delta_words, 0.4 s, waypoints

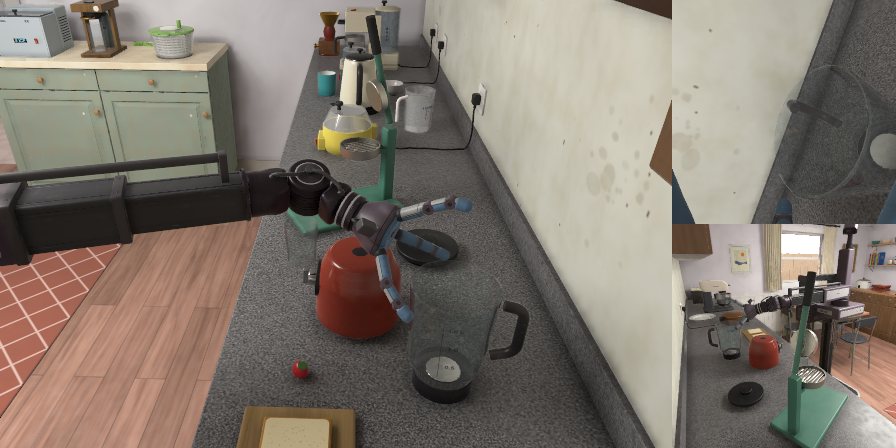R 168 450 644, 85 28 -44, -25 96 13, 142, tips 0 -103 132, 88 51 134, -88 51 134. Camera 692, 0 51 86, 100 -1 0

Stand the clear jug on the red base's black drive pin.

R right 20 down 27 near 11 tipaway 3 tipleft 6t500502502i500500500m500500500
